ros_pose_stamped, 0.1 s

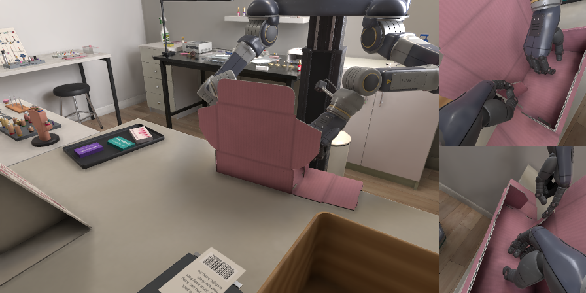R 512 -61 800, -6 -11 -99, 27 96 -13, 26, tips 15 27 124, 21 67 125, 4 68 125, -13 68 122, -27 69 109. L 531 108 845, -3 -4 -100, -82 58 0, 0, tips 33 -78 94, 28 -108 122, 5 -40 64, -10 -38 59, -22 -37 54. Base. Camera 1247 236 1242, -78 -43 -45, -47 88 -2
right_pose: {position: {x: 0.5123, y: -0.0615, z: 0.7999}, orientation: {x: -0.136, y: -0.989, z: 0.061, w: 0.022}}
right_gripper: {position: 0.0260}
right_thumb: {thumb_x: 0.0151, thumb_y: 0.0266, thumb_z: 0.1240}
right_index: {index_x: 0.0211, index_y: 0.0674, index_z: 0.1255}
right_middle: {middle_x: 0.0040, middle_y: 0.0677, middle_z: 0.1253}
right_ring: {ring_x: -0.0126, ring_y: 0.0676, ring_z: 0.1219}
right_little: {little_x: -0.0272, little_y: 0.0693, little_z: 0.1087}
left_pose: {position: {x: 0.5306, y: 0.1077, z: 0.8449}, orientation: {x: 0.461, y: -0.887, z: 0.010, w: 0.024}}
left_gripper: {position: 0.0000}
left_thumb: {thumb_x: 0.0331, thumb_y: -0.0782, thumb_z: 0.0943}
left_index: {index_x: 0.0284, index_y: -0.1085, index_z: 0.1220}
left_middle: {middle_x: 0.0054, middle_y: -0.0400, middle_z: 0.0643}
left_ring: {ring_x: -0.0103, ring_y: -0.0377, ring_z: 0.0591}
left_little: {little_x: -0.0223, little_y: -0.0375, little_z: 0.0544}
base: {forward: 0.0000, left: 0.0000, turn_left: 0.000}

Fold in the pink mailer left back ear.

right_pose: {position: {x: 0.5113, y: -0.0624, z: 0.7924}, orientation: {x: -0.135, y: -0.988, z: 0.068, w: 0.026}}
right_gripper: {position: 0.0323}
right_thumb: {thumb_x: 0.0153, thumb_y: 0.0273, thumb_z: 0.1240}
right_index: {index_x: 0.0210, index_y: 0.0747, index_z: 0.1265}
right_middle: {middle_x: 0.0032, middle_y: 0.0718, middle_z: 0.1264}
right_little: {little_x: -0.0272, little_y: 0.0691, little_z: 0.1088}
left_pose: {position: {x: 0.5480, y: 0.0881, z: 0.8432}, orientation: {x: 0.487, y: -0.873, z: 0.011, w: 0.024}}
left_thumb: {thumb_x: 0.0333, thumb_y: -0.0779, thumb_z: 0.0950}
left_index: {index_x: 0.0292, index_y: -0.1096, index_z: 0.1213}
left_middle: {middle_x: 0.0054, middle_y: -0.0392, middle_z: 0.0645}
left_ring: {ring_x: -0.0104, ring_y: -0.0377, ring_z: 0.0591}
left_little: {little_x: -0.0221, little_y: -0.0375, little_z: 0.0542}
